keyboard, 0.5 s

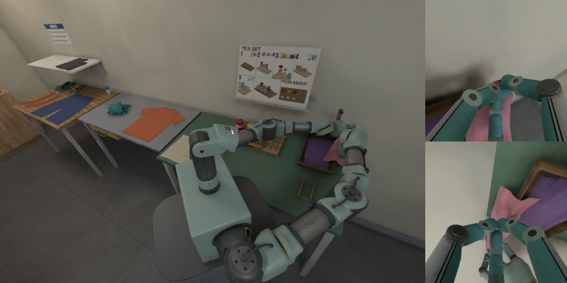R 576 746 651, 40 83 39, -68 -2 73, 3, tips 0 -7 147, 6 6 148, -12 7 147. L 667 746 845, 82 44 36, 57 -67 -48, 11, tips 0 16 144, -10 6 140, -11 -7 143. Base. Camera 892, -8 66 75, 99 13 0

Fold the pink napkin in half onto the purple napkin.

R> a1 r1 s1 x3 index -2 -2 -1 middle 5 -4 -1 L> a2 r1 s1 x3
